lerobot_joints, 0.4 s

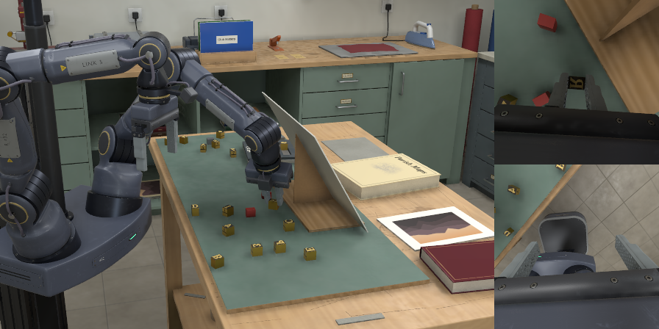R joints -16 13 11 77 -21 99 26, 416 -161 1127, 0 0 -100, 0 -100 0, 110. L joints -29 47 -19 73 -29 77 118, 550 171 916, -2 41 -91, 100 6 0, 23. Torso joints 434. Base. Camera 1107 -1228 1587, -39 85 -36, 91 41 0
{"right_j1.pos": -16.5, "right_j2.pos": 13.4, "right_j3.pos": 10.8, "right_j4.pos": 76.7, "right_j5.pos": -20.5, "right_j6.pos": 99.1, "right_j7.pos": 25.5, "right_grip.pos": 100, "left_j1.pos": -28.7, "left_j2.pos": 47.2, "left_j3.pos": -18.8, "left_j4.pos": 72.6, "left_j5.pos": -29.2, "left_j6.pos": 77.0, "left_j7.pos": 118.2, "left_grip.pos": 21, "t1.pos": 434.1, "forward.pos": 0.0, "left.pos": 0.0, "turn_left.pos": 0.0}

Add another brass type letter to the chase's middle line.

{"right_j1.pos": -16.5, "right_j2.pos": 13.4, "right_j3.pos": 10.8, "right_j4.pos": 76.7, "right_j5.pos": -20.5, "right_j6.pos": 99.1, "right_j7.pos": 25.5, "right_grip.pos": 100, "left_j1.pos": -32.8, "left_j2.pos": 38.8, "left_j3.pos": -19.8, "left_j4.pos": 80.6, "left_j5.pos": -30.1, "left_j6.pos": 78.7, "left_j7.pos": 119.6, "left_grip.pos": 0, "t1.pos": 434.1, "forward.pos": -0.1, "left.pos": 0.2, "turn_left.pos": 0.0}
